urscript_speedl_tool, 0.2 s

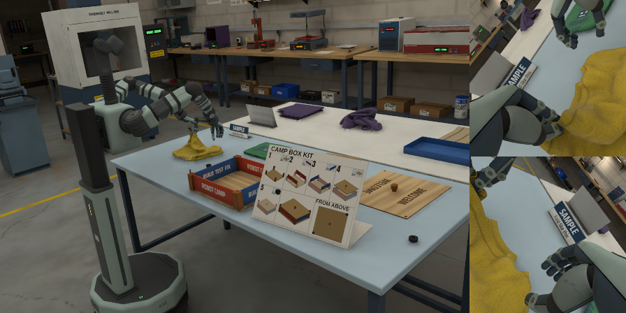R -182 718 2325, -9 100 4, 41 0 91, 37, tips 12 14 104, 17 64 105, 4 64 105, -11 65 102. L -315 713 2423, 3 99 -10, -93 -1 -36, 0, tips 12 -32 105, 20 -41 105, 2 -41 105, -10 -38 102. Base. Camera 1613, -3 34 94, 99 10 0

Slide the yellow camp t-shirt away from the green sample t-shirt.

speedl(in_tool([0.001, -0.003, -0.021, 0.00, 0.00, 0.00]), a=5) # right
rq_move(135) # right
set_thumb([0.000, 0.000, 0.000]) # right
set_index([0.000, 0.000, 0.000]) # right
set_middle([0.000, 0.000, 0.000]) # right
set_ring([0.000, 0.000, 0.000]) # right
speedl(in_tool([0.000, 0.000, 0.000, 0.00, 0.00, 0.00]), a=5) # left
rq_move(255) # left
set_thumb([0.000, 0.000, 0.000]) # left
set_index([0.000, 0.000, 0.000]) # left
set_middle([0.000, 0.000, 0.000]) # left
set_ring([0.000, 0.000, 0.000]) # left
set_base([0.000, 0.000, 0.00])
